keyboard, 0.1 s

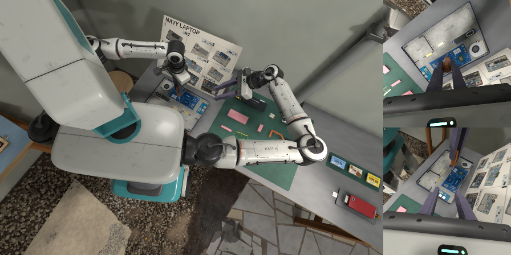R 143 765 436, -70 71 8, 12 0 99, 44. L -42 799 475, 0 100 0, -60 0 80, 20. Base. Camera 940, 3 95 32, 100 -3 0

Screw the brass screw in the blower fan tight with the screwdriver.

L> d1 q12 x10
